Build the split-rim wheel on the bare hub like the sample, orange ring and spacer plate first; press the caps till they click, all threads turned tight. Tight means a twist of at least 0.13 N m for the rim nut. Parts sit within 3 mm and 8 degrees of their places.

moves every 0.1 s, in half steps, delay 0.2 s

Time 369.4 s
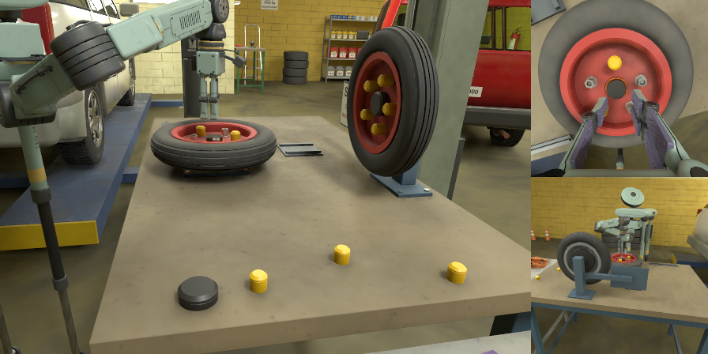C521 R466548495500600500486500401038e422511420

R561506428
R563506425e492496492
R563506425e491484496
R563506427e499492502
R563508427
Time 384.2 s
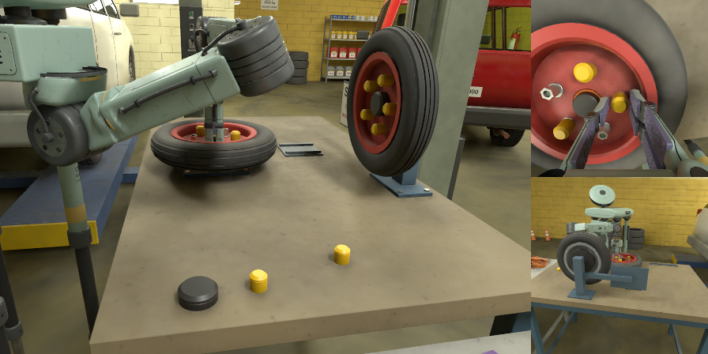C521 R468561485500600500503500400033e496507399

R510426485e490484486
R520428468500498500500
R536456443
R548492423
R554516415
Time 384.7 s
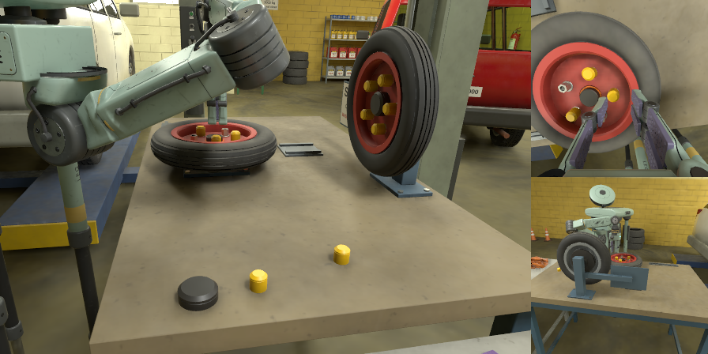C521 R472545480500600501504501400038e493504395

R556522416498498501500
R554522417e462520415
R556524415e454516415
R554524415e449512418
R554522417e447508427
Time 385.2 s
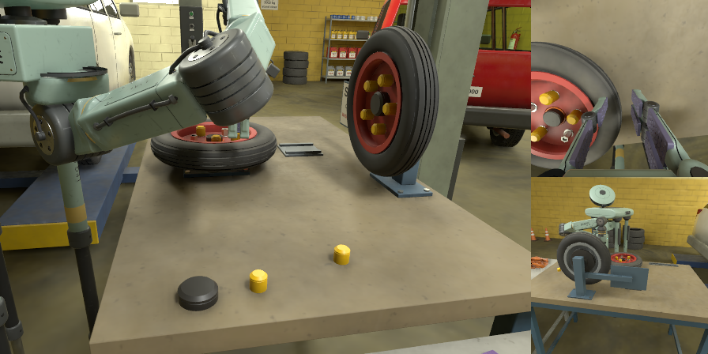C521 R487550457500600501505501400038e487512372

R556522415e441498433
R552522417e441496443
R554522417e452512451
R554522417500498500500e454510459
R556524416e451498464
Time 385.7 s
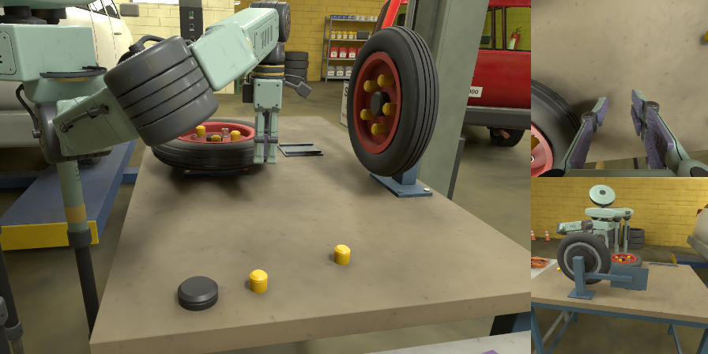C521 R501556434500600500505500400038e472514352

R554522417
R554522417
R554522417
R554522417
R554522417498498499500e480502487
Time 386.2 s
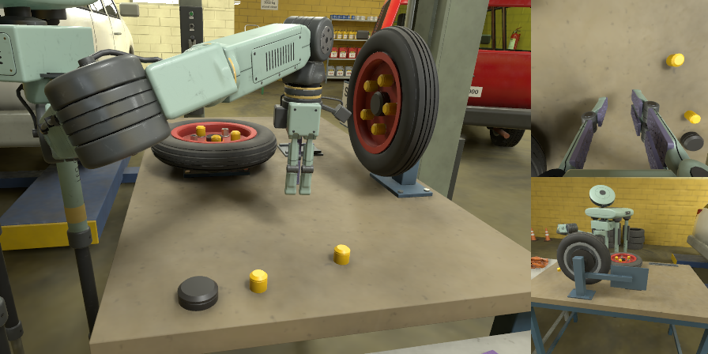C521 R518563408499600501506501400038e460519341

R555524419e481488493
R551524422e488498493
R542522439499500498500
R528520459
R514514482
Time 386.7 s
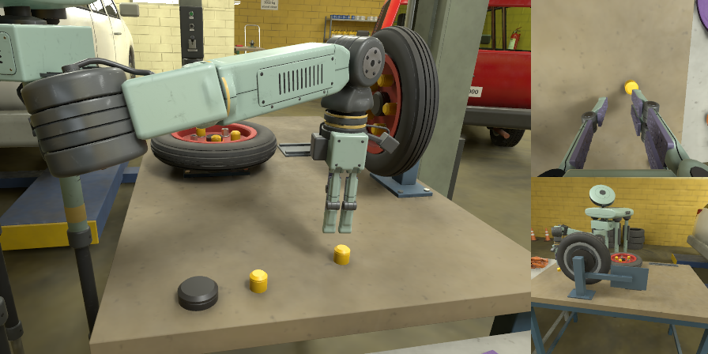C521 R531568388499600500507500400038e457520339

hold
R501502502
hold
hold
hold
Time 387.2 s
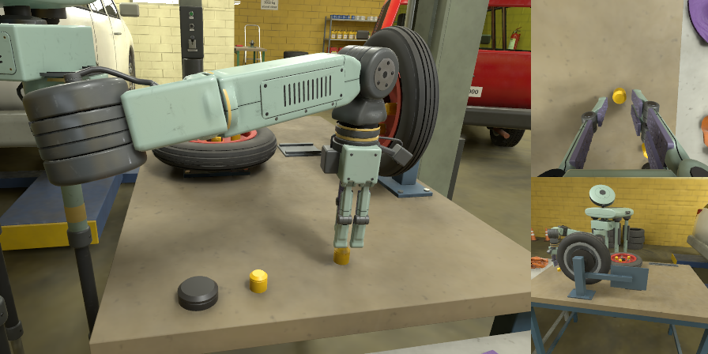C521 R533571384500600500507500400038e457522338

R499510502
R499522502
R498526501
R500524500
R500522500
R500520500
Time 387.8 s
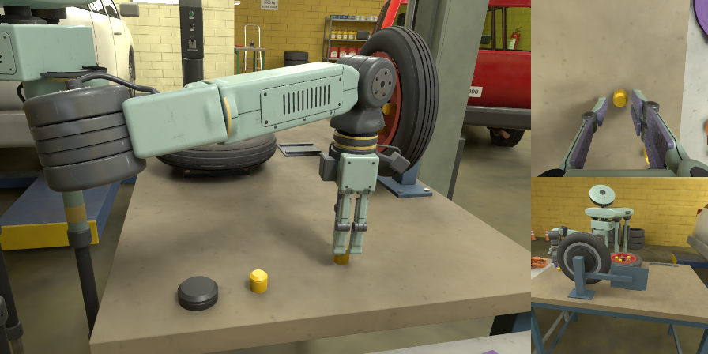C521 R533575385500600500507500400038e457524338

R500512500
hold
hold
R500500500500500500475
hold
hold
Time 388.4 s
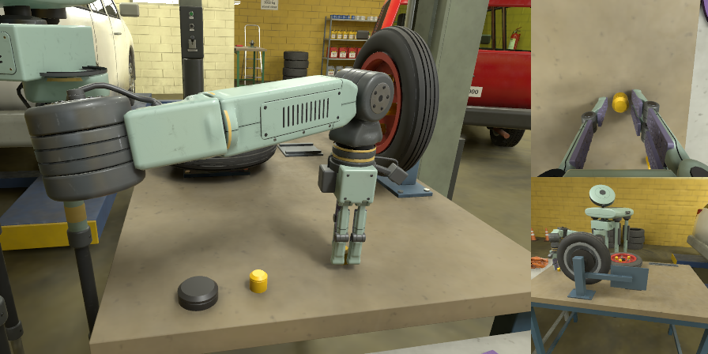C521 R533579385500600500507500400038e457526337

hold
hold
hold
hold
hold
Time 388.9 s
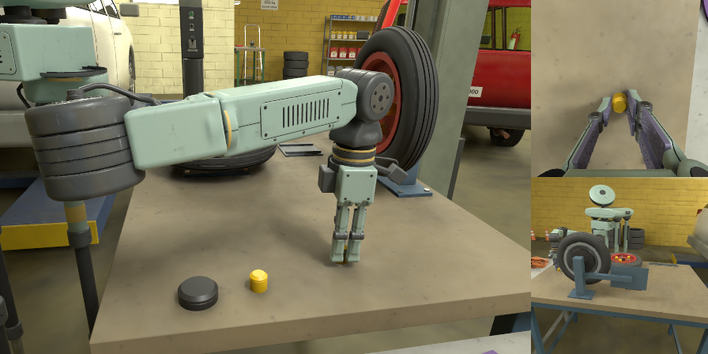C521 R533579385500600500507500400025e457526337

hold
hold
R498474507
R490450517
R479444543
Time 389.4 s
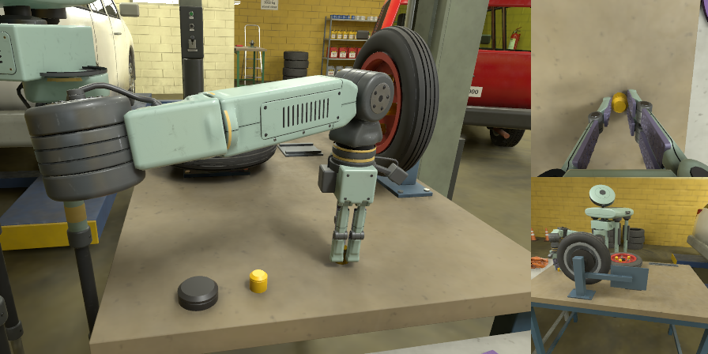C521 R533578385500600500507500400024e457524338

R467450569
R459460588500500500500
R456472591
R455476593
R455478593501502502500
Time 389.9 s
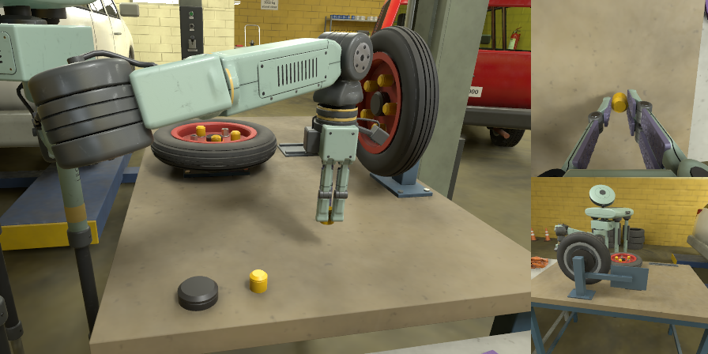C521 R527566399500600500507500400024e458517341

R455476595
R455476593
R455476593
R455476593e537476544
R457478593502502499500e546494548
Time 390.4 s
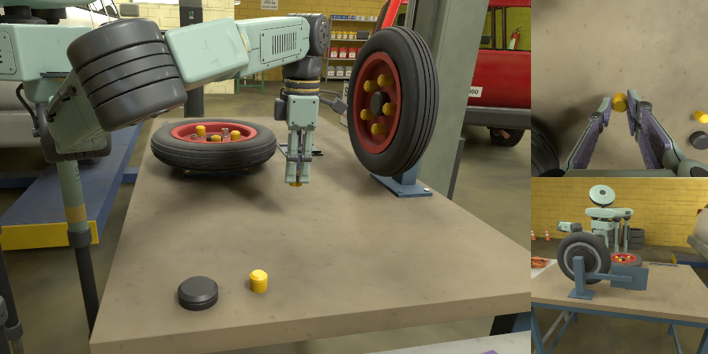C521 R514559424500600499506499400024e465509349

R457478593e553504552
R456476591e547490560
R456476591e549490567
R455476595e553498575
R457478594e542486580
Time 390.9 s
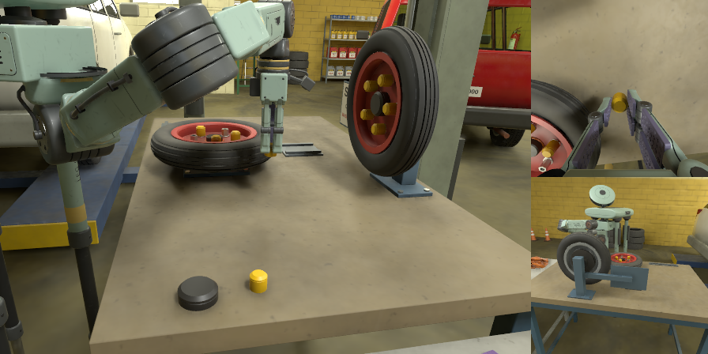C521 R502553449500600500505500400024e478505363

R457476593e540490587
R455476593e541498590
R456478591e531494593
R455476593500502500500e532502601
R455476593e521498602
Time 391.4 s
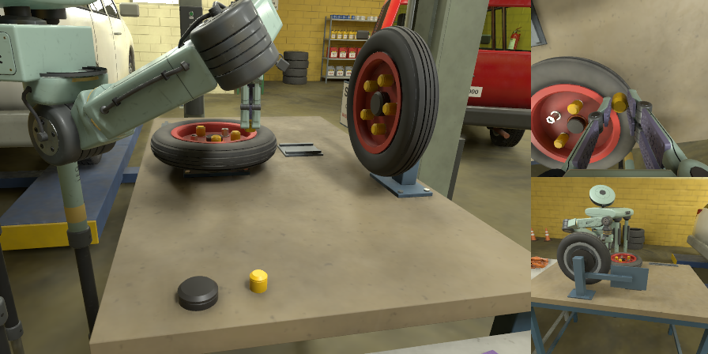C521 R490546475500600500505500400024e490503386

R455478593e506484598
R456482591e498482594
R459492588e505508596
R466528573e511528580
R476564550e511534549
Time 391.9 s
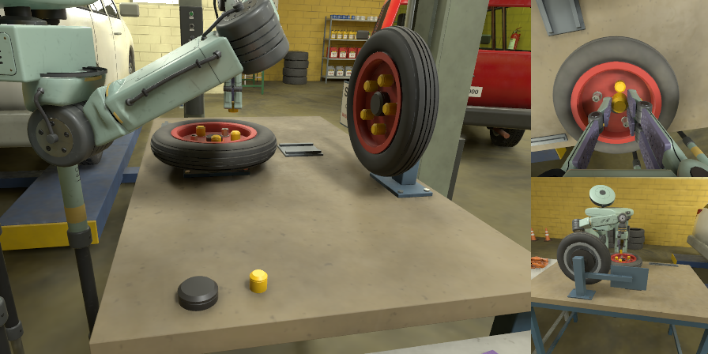C521 R476540503500600499504499400024e494500420

R488566524e511530518
R498552507502502501500
R502528499
R499512498
hold
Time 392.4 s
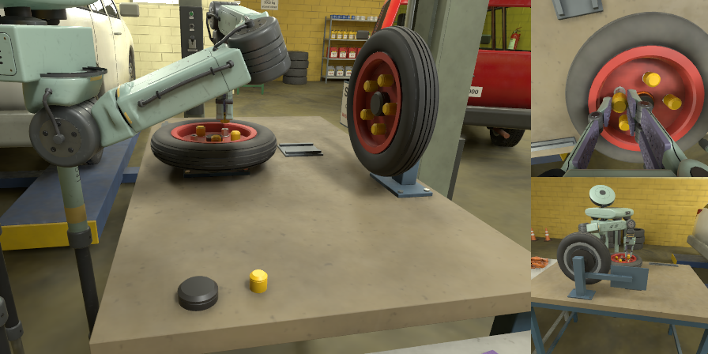C521 R472552512500600500503500400024e497507427

hold
R502500499
hold
hold
R500504500
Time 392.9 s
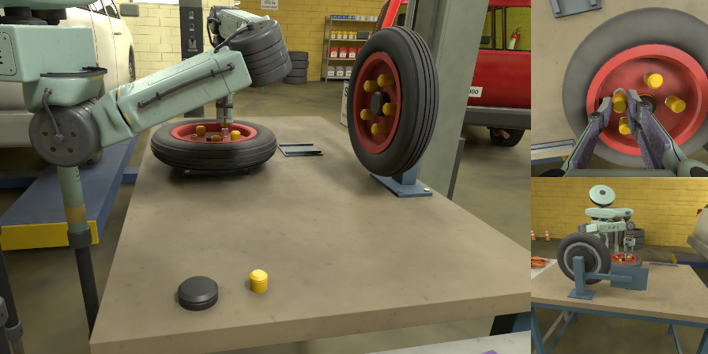C521 R472554512500600500503500400024e497507426

R500510500499498498500
R500514500
R500516500
R500516500
R500518500
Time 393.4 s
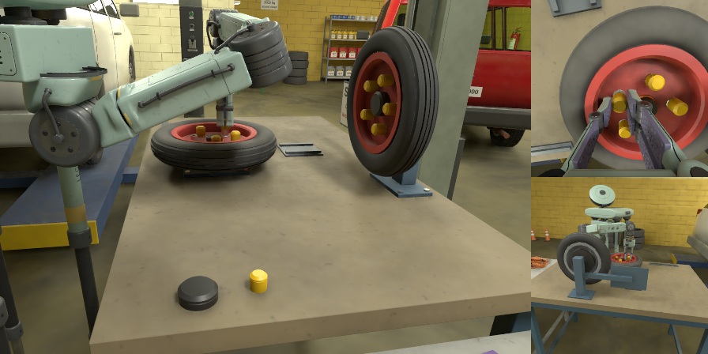C521 R472556512501600500504500400024e497508426

R500516500
R502512499
R502506499
hold
hold
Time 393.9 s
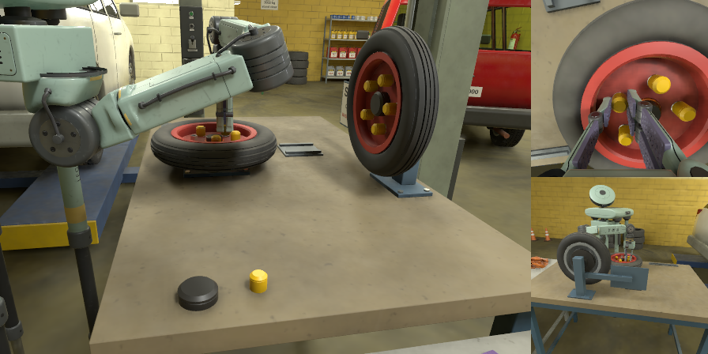C521 R472560512500600500504500400024e498510426

R502508499
R502512499
R502518499
R502522499
R502526499
R502528499
hold
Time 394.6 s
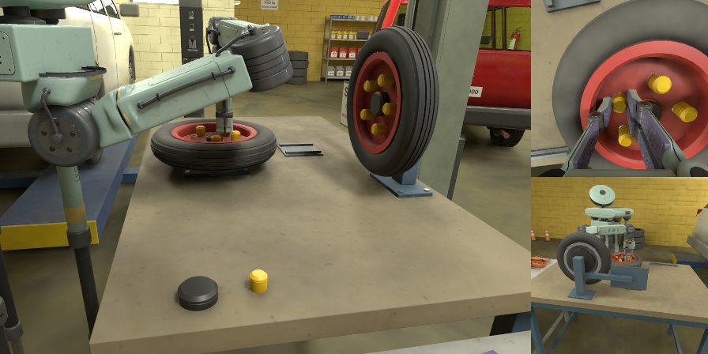C521 R472560512501600501504500400024e498510426

hold
R502520499
R502512499
R502506499
R502498499
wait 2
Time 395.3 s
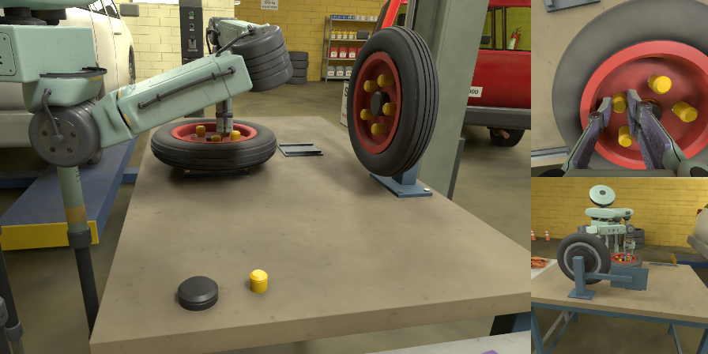C521 R472560512501600500504500400024e498510426

R502498499500500500510
R502498499500500500509
hold
hold
hold
R500500500
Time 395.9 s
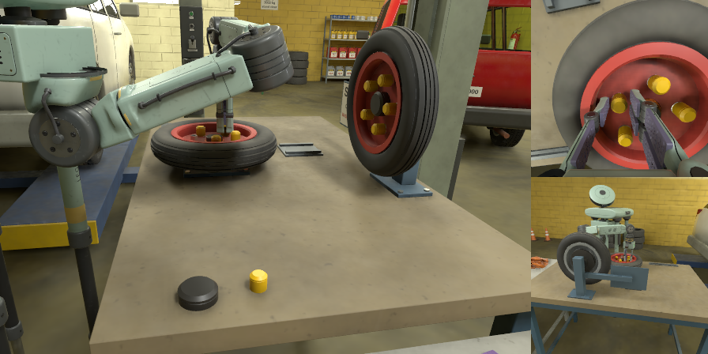C521 R472560512501600500504500400033e498510426

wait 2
R500472500500500500505
R501444498
R503424481
R507424459e493476467
R514454428e502494437
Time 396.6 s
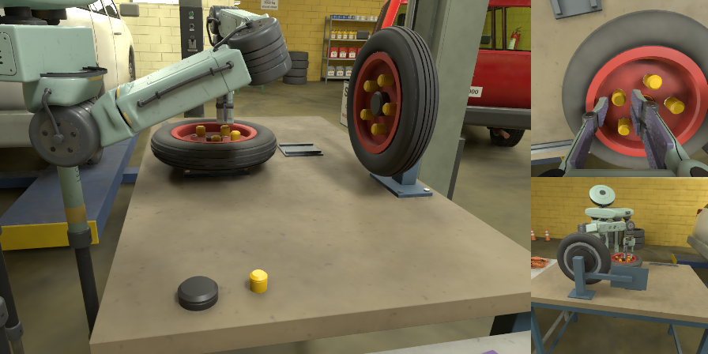C521 R472552511501600500504500400038e497507426

R518492406
R521512393
R519518393499498502500
R519518393e495538396
R520520391e485538392
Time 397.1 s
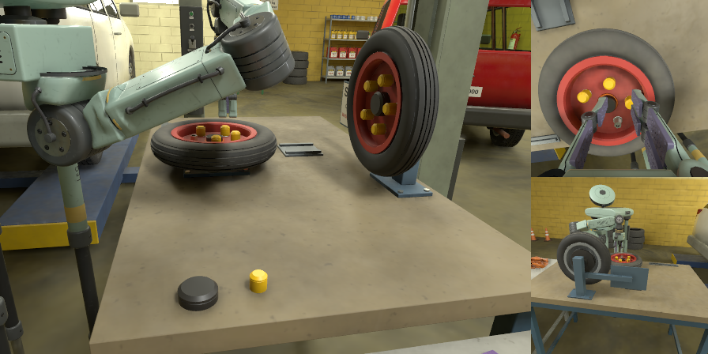C521 R477545486501600501504501400038e496507400

R521520393e462510384
R521518393e453510386
R520518391e443512387
R521518393498498501500e429504391
R521518393e413494393
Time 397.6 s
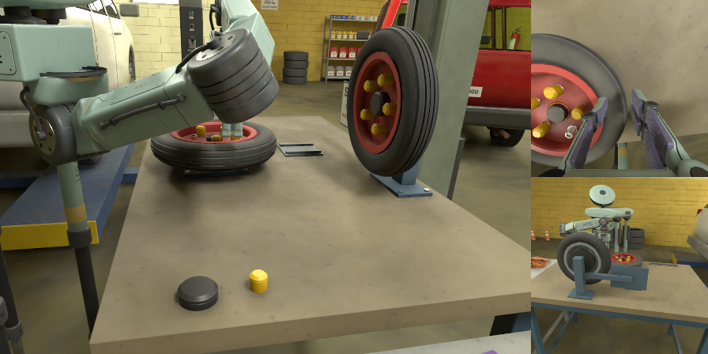C521 R482550459500600501505501400038e489512375

R519518393e414508403
R519518393e409510415
R521518395e399500424
R519516395e402504435
R519516395e402506446
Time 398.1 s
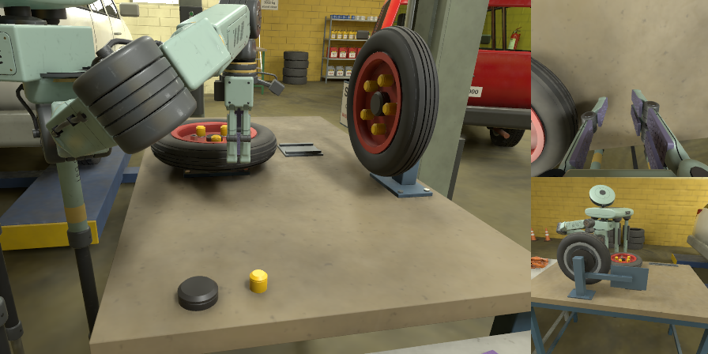C521 R488555430500600500506500400038e466514347

R521518395e405508453
R520518397499498498500e408504465
R521518395e412500474
R521516395
R521516393498500501500e436510484
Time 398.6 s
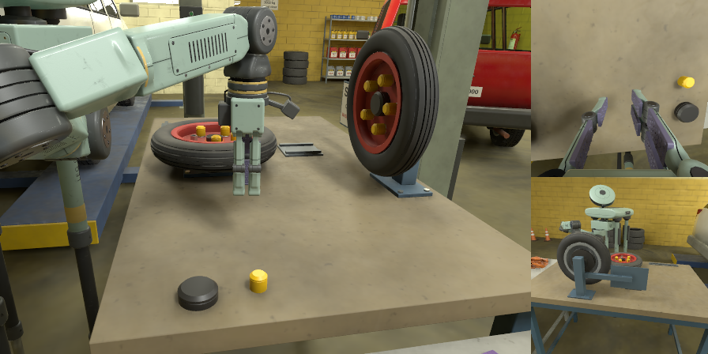C521 R493560401500600501506501400038e439516333

R521518393e438496492
R519522395e450506493
R520526404
R516530429
R510530460
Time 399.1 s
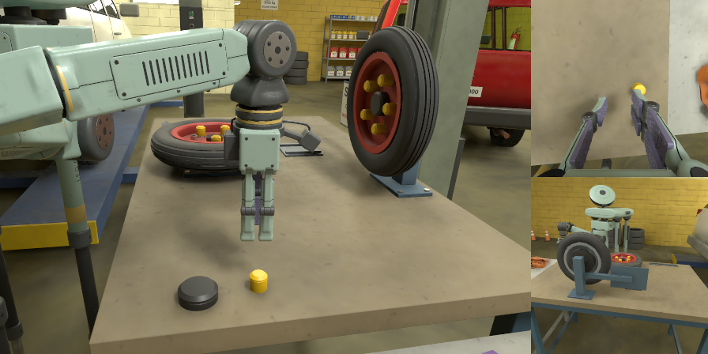C521 R498565372500600500506500400038e422519329

R505520486498498499500
R501510498
hold
hold
hold
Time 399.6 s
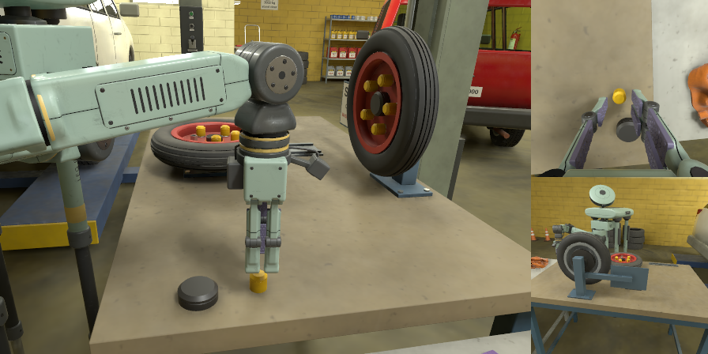C521 R500570364500600500507500400038e419523327

R498516501
R496528501
R496530501502502501500
R498524501
R500520500500500500500
R500520500
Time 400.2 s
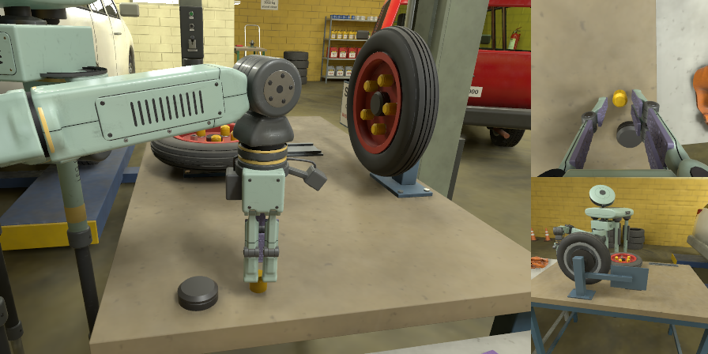C521 R499575365500600500507500400038e418526327

R500514500
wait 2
R500498500500500500475
hold
R500500500
hold
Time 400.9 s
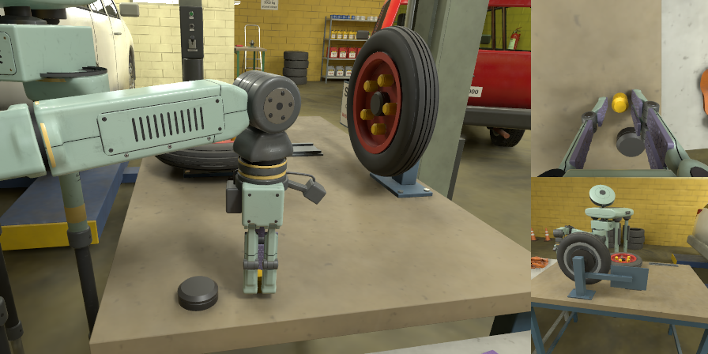C521 R499579365500600500507500400038e418528326

hold
hold
hold
hold
hold
hold
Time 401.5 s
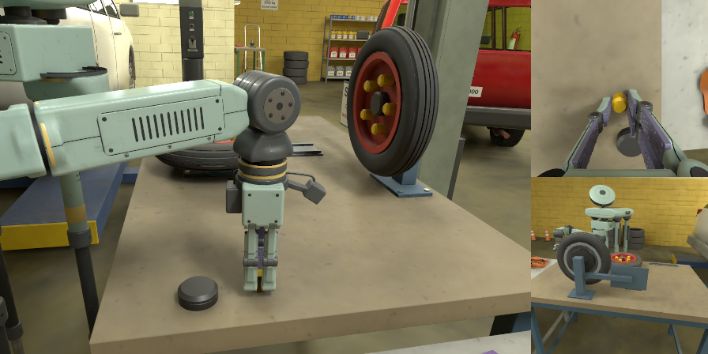C521 R499579365500600500507500400025e418528326

hold
hold
hold
hold
R498480517
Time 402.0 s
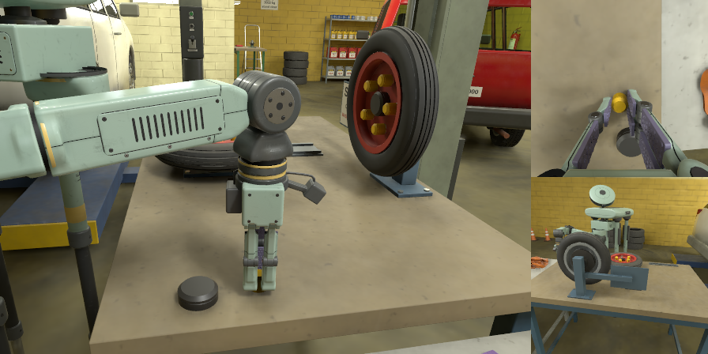C521 R499579365500600500507500400024e418528326

R495460536
R491454565
R489458588
R489466596
R488470603500502500500
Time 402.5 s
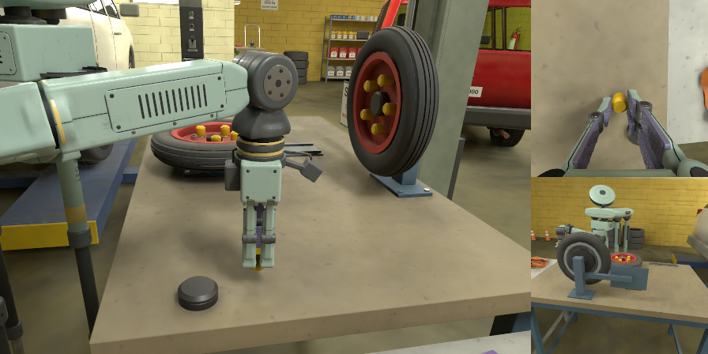C521 R498572373500600500507500400024e421523327

R488472601
R486472603
R486474601
R486474601e567468534
R484472602e582490534
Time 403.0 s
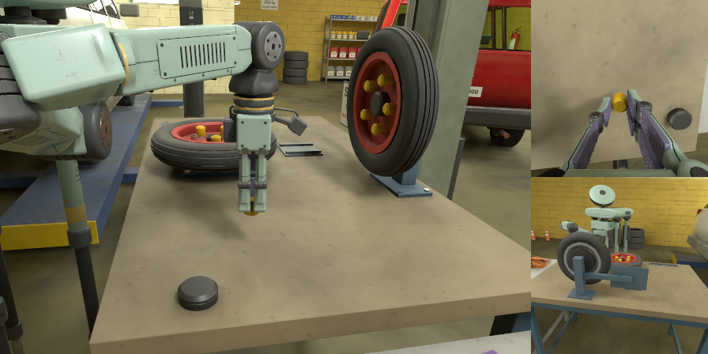C521 R495563400500600499506499400024e435511333

R480472601e581490540
R475474600502502501500e581490546
R470474597e579488553
R466472596e580492559
R461474593e580496565
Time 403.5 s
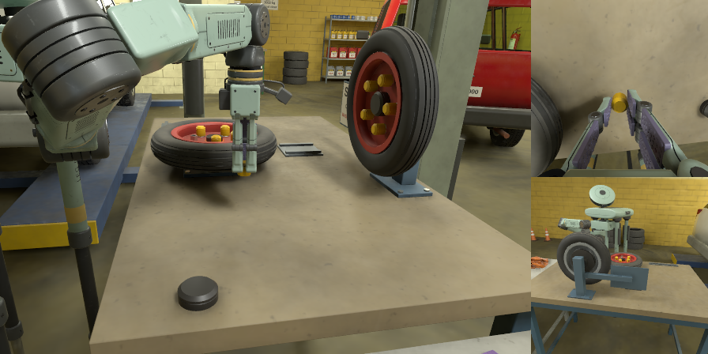C521 R490556427500600499505499400024e456505344

R456474591e580500574
R451474588e568488581
R447474589e563488589
R447474587500502500500e563496597
R447474587e555492603
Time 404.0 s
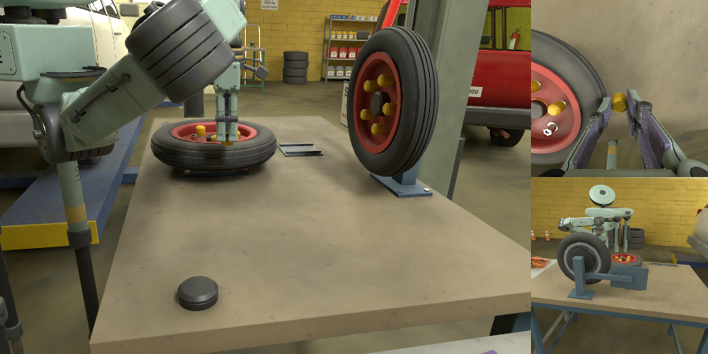C521 R478549453500600500505500400024e477503364

R445474587e546488608
R445482587e538494610
R445496587e536506617
R451524580e531516606
R457546570e531536593
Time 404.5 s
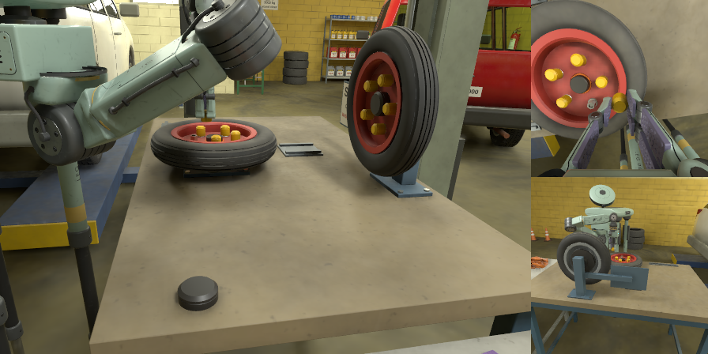C521 R463542477500600499504499400024e491500393

R474552540e523540556
R488548518502502499500e514528521
R499528502
R502512499
hold
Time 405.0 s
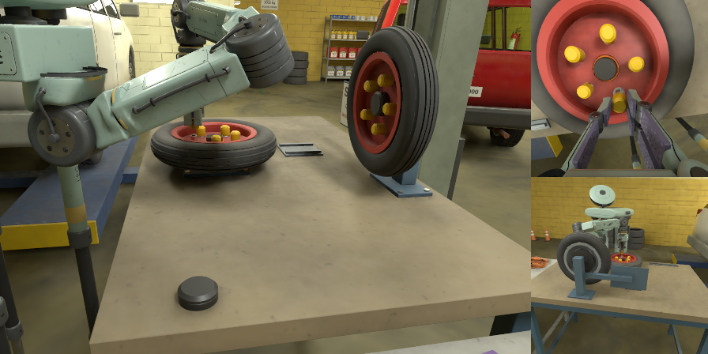C521 R454552492500600500503500400024e497506414

R500500500
hold
hold
R500506500501498502500
R498512499
R498514499
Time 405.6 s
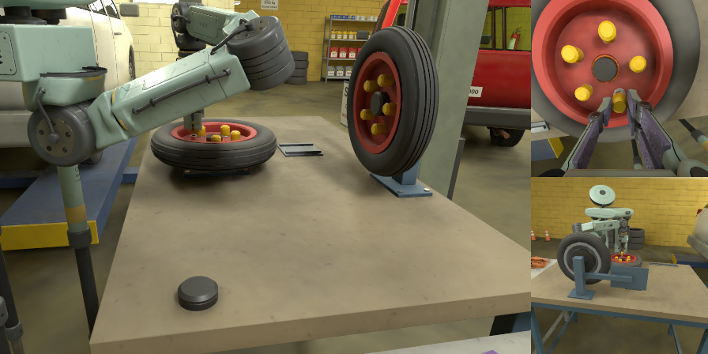C521 R454554492500600500503500400024e497507414

R500514500
R500516500
R500518500
R500516500
R500512500
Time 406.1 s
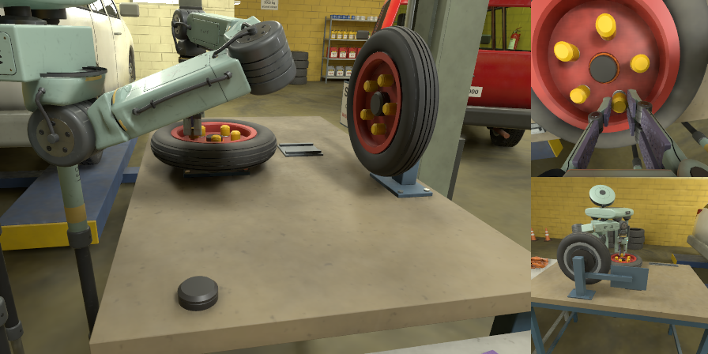C521 R454558492500600500504500400024e498509414

hold
hold
R500506500
R500512500
R500516500
R500522500
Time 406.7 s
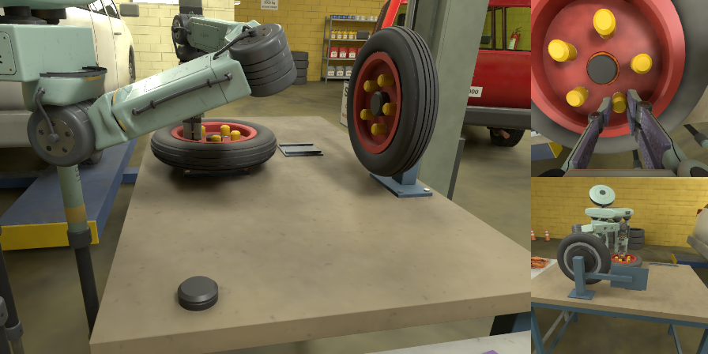C521 R454560492500600500504500400024e498509413

R500524500
R500526500
hold
hold
hold
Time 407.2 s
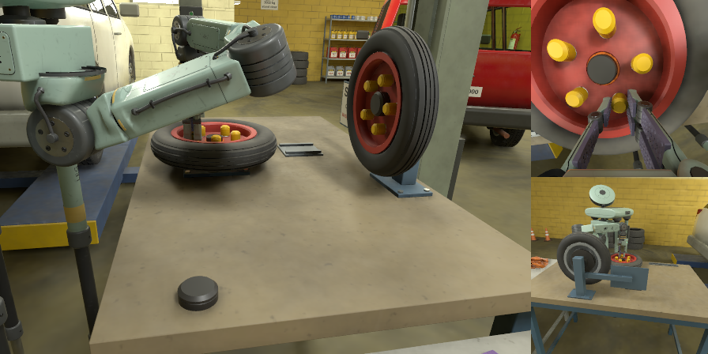C521 R453561492500600501504501400025e498510413

R500516500
R500510500
R500504500
R500498500
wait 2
R500496500500500500510
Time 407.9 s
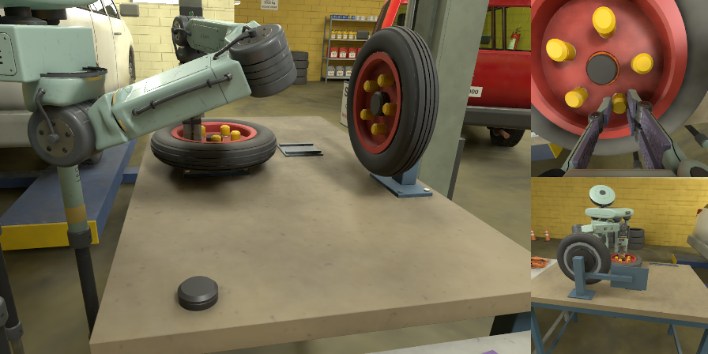C521 R453561492500600500504500400024e498510413

R500496500500500500509
hold
hold
hold
hold
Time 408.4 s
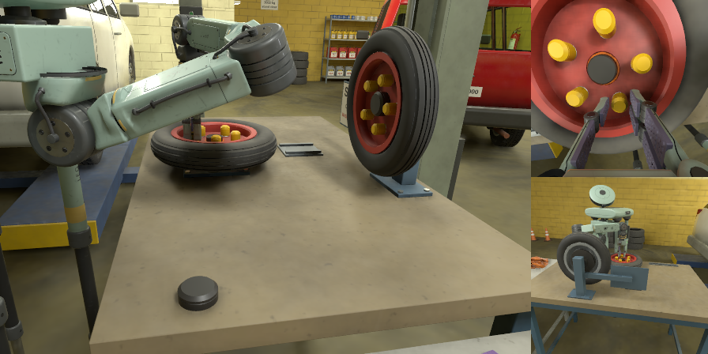C521 R453560492500600500504500400033e498509413

R500482500
R500466500e497492503
R500472500
hold
hold
hold
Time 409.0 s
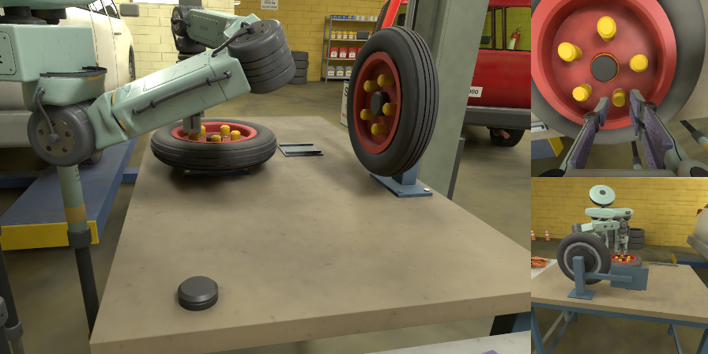C521 R453555492500600500504500400033e498508413

R509480489500500500537
R519460472
R535462447
R551478426
R561494413
R561506411e478522388
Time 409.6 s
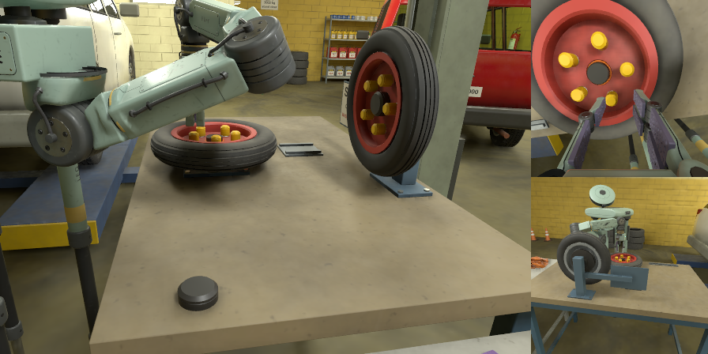C521 R458549486500600501504501400048e497507406

R561512411498498501500e465514385
R559512412e454508390
R561514411e440498392
R560514409e433498398
R555514411e427496408
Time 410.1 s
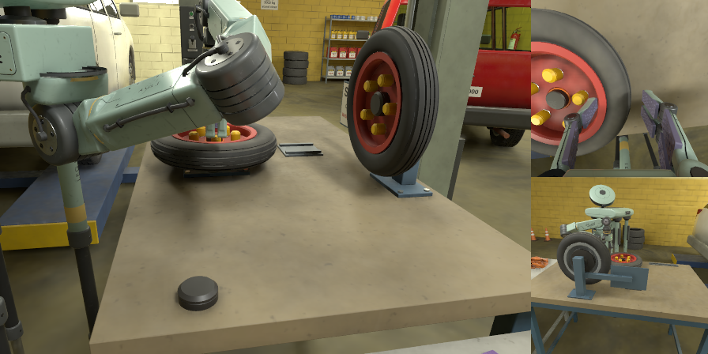C521 R476550459499600501505501400070e486513369

R550514408499498498500e426504417
R540514402e417502421
R531514399e416510425
R520514397e408502434
R509514396e403506439
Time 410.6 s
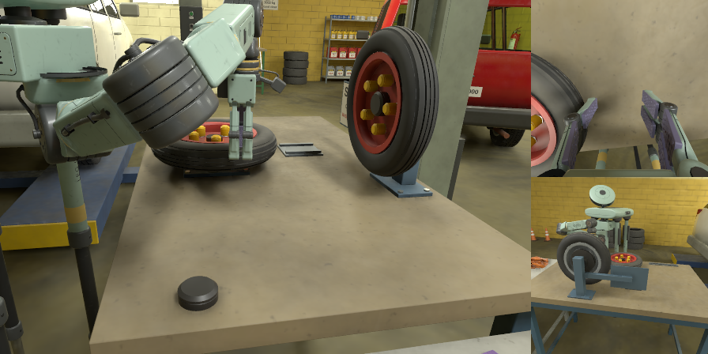C521 R489554436499600501506501400070e469514350

R497514395e392502446
R488514395e388504454
R483512397e384500463
R478512396e384508469
R476512395498498501500e383500482
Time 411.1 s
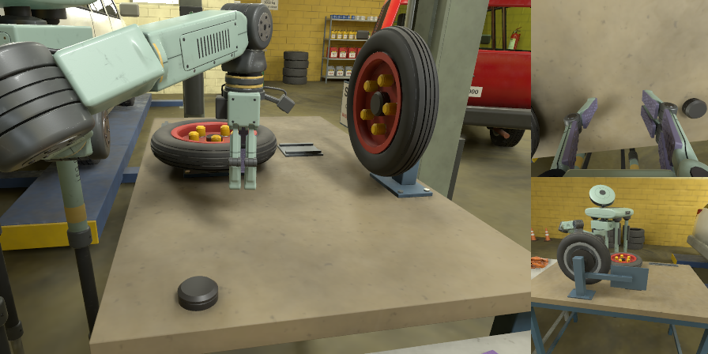C521 R490558407500600501506501400070e441516333

R477514399e394504489
R476516397e394496500
R476520397e403508501
R476528403e424524502
R479538408e427512507
